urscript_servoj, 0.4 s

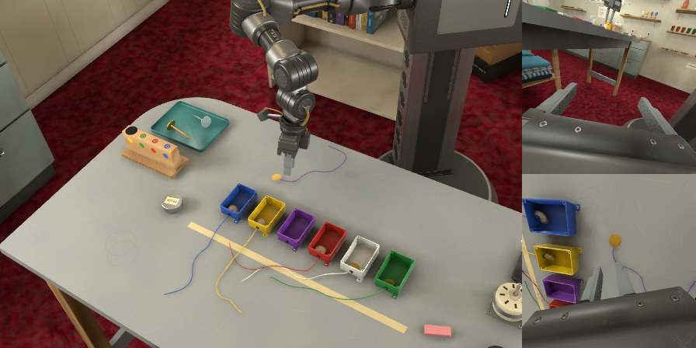R joints 121 74 -128 108 -77 -5 52, 435 -558 914, 13 -14 -98, -93 33 -17, 24. L joints 52 38 -98 69 -9 60 -143, 473 138 744, -14 -98 -13, -99 14 -3, 110. Torso joints 698. Camera 1514 -609 2062, -68 -2 -73, 7 99 -8
servoj([2.1155, 1.2916, -2.2385, 1.8909, -1.3522, -0.0958, 0.9043]) # right
rq_move(199) # right
servoj([0.9000, 0.6652, -1.7136, 1.2020, -0.1484, 1.0471, -2.4967]) # left
rq_move(0) # left
set_torso([0.698])

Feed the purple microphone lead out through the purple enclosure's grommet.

servoj([2.1302, 1.3058, -2.2250, 1.9442, -1.3576, -0.1458, 0.9445]) # right
servoj([0.9007, 0.6654, -1.7134, 1.2025, -0.1487, 1.0463, -2.4964]) # left
